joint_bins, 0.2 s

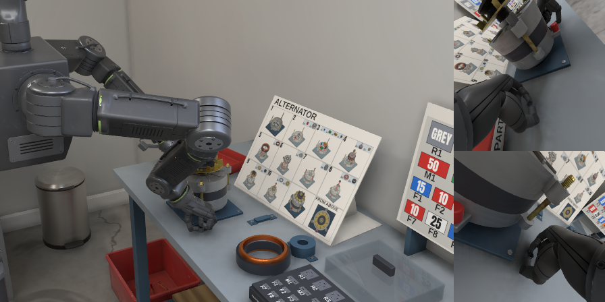R joints 84 22 -137 112 27 -71 136, 435 -111 0, 0 0 -100, 97 -25 0, 4, tips 15 27 90, 15 49 92, 5 38 53, -8 35 48, -18 35 43. L joints 81 44 -124 93 91 -14 -15, 496 151 11, 0 0 -100, -51 86 0, 3, tips 15 -27 91, 16 -48 92, 5 -37 53, -9 -36 47, -18 -35 43. Torso joints 822. Base. Camera -136 -1307 795, 44 81 -39, 88 -48 0

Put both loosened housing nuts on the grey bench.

127 129 129 128 128 128 127 0 128 128 129 128 127 128 128 128 128 128 128 128 128 128 128 125 127 129 126 130 129 125 0 128 128 128 128 128 128 128 128 128 128 128 128 128 128 128 128 128 128 128
